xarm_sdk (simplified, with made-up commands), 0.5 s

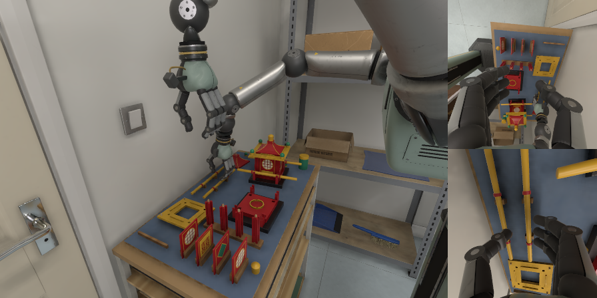R 672 -70 78, 18 0 -98, -98 0 -18, 37, tips 0 -28 145, 23 27 146, 0 27 146, -23 27 146. L 506 254 398, 0 0 -100, 100 0 0, 45, tips 0 32 145, 23 -30 147, 0 -30 147, -23 -30 147. Base. Camera 188 670 556, 48 -79 -39, -86 -51 -5
right.set_servo_cartesian([672.0, -69.7, 77.8, -169.4, 0.1, -90.2])
right.set_gripper_position(252)
right.move_thumb(0.0, -28.3, 144.8)
right.move_index(23.0, 26.8, 146.3)
right.move_middle(0.0, 26.8, 146.3)
right.move_ring(-23.0, 26.8, 146.3)
left.set_servo_cartesian([506.0, 254.2, 397.5, 179.8, 0.2, 90.2])
left.set_gripper_position(305)
left.move_thumb(0.0, 32.5, 144.8)
left.move_index(23.0, -30.4, 146.5)
left.move_middle(0.0, -30.4, 146.5)
left.move_ring(-23.0, -30.4, 146.5)
base.move(0.0, 0.0, 0.0)

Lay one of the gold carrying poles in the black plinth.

right.set_servo_cartesian([666.9, -71.2, 38.6, -169.5, 0.1, -90.2])
right.set_gripper_position(141)
right.move_thumb(0.0, -18.8, 144.7)
right.move_index(23.0, 19.0, 146.3)
right.move_middle(0.0, 19.0, 146.3)
right.move_ring(-23.0, 19.0, 146.3)
left.set_servo_cartesian([506.0, 254.1, 397.5, 179.8, 0.2, 90.2])
left.set_gripper_position(306)
left.move_thumb(0.0, 31.8, 144.5)
left.move_index(23.0, -30.8, 146.6)
left.move_middle(0.0, -30.8, 146.6)
left.move_ring(-23.0, -30.8, 146.6)
base.move(-0.2, 0.1, 0.0)
